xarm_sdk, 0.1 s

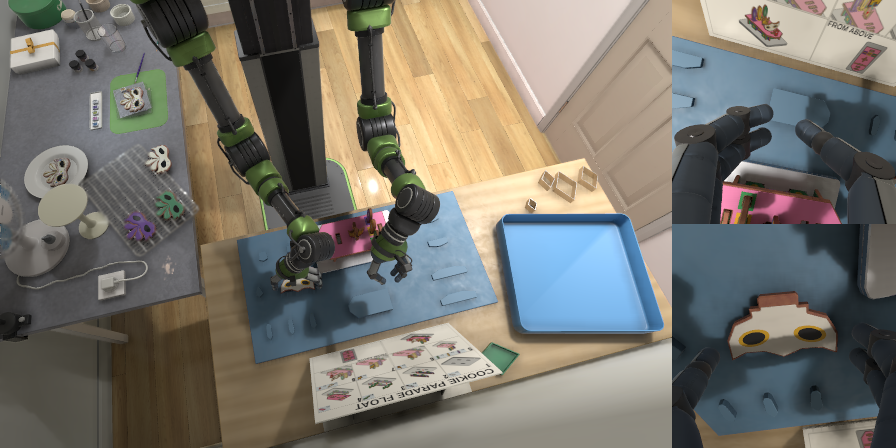R 599 -99 47, 13 -2 -99, 11 99 0, 113, tips 0 -66 146, 12 65 147, -12 65 146. L 676 145 201, 39 0 -92, 16 -99 6, 19, tips 0 19 145, 12 -18 146, -12 -18 147. Base. Camera 904 -37 1172, -38 8 -92, 23 97 -1
right.set_servo_cartesian([598.7, -98.5, 46.7, -179.9, 7.7, 173.5])
right.set_gripper_position(763)
right.move_thumb(0.0, -65.6, 145.9)
right.move_index(11.5, 64.7, 146.7)
right.move_middle(-11.5, 64.5, 146.4)
left.set_servo_cartesian([676.4, 145.4, 200.8, 176.0, -22.5, 10.6])
left.set_gripper_position(129)
left.move_thumb(0.0, 18.6, 145.2)
left.move_index(11.5, -17.6, 146.5)
left.move_middle(-11.5, -17.8, 147.1)
base.move(0.0, 0.0, 0.0)

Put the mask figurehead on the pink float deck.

right.set_servo_cartesian([601.3, -98.6, 32.1, -179.9, 7.8, 173.4])
right.set_gripper_position(761)
right.move_thumb(0.0, -65.9, 145.8)
right.move_index(11.5, 64.4, 147.2)
right.move_middle(-11.5, 64.1, 147.0)
left.set_servo_cartesian([676.4, 145.7, 200.5, 176.0, -22.5, 10.6])
left.move_thumb(0.0, 18.3, 145.2)
left.move_index(11.5, -16.9, 146.5)
left.move_middle(-11.5, -17.5, 147.1)
